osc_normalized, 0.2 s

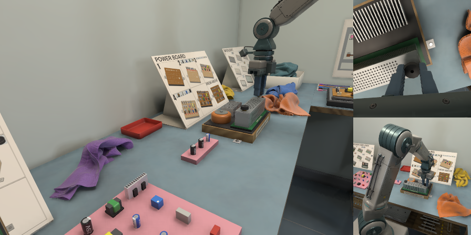R 496 -140 918, 1 0 -100, -24 -97 0, 23. Base. Camera 309 660 1105, 56 -76 -35, -81 -58 -4

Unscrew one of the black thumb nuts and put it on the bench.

[0.000, -0.001, 0.006, -0.001, 0.003, 0.004, 0.72, 0.000, 0.000, 0.000]
